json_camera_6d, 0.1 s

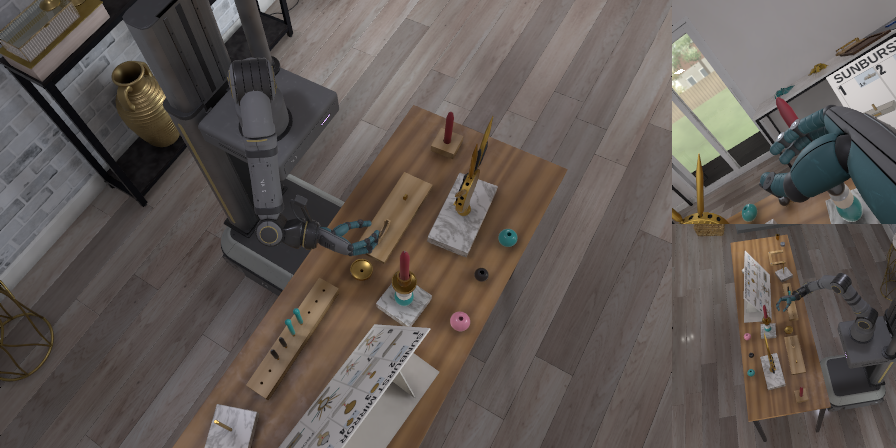R 76 13 1227, 88 -37 30, 47 75 -47, 19, tips 13 23 104, 20 55 106, 5 55 105. Base. Camera 2103, -10 -46 -88
{"arm": {"position": [0.076, 0.013, 1.227], "rotation": [0.055, -0.555, -0.830, 0.474, 0.746, -0.468], "gripper": 0.019, "thumb": [0.013, 0.023, 0.104], "index": [0.020, 0.055, 0.106], "middle": [0.005, 0.055, 0.105]}, "base": [0.000, 0.000, 0.000]}

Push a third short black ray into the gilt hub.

{"arm": {"position": [0.025, 0.053, 1.236], "rotation": [0.049, -0.531, -0.846, 0.364, 0.798, -0.480], "gripper": 0.019, "thumb": [0.013, 0.023, 0.104], "index": [0.019, 0.055, 0.106], "middle": [0.006, 0.055, 0.105]}, "base": [0.000, 0.000, 0.001]}
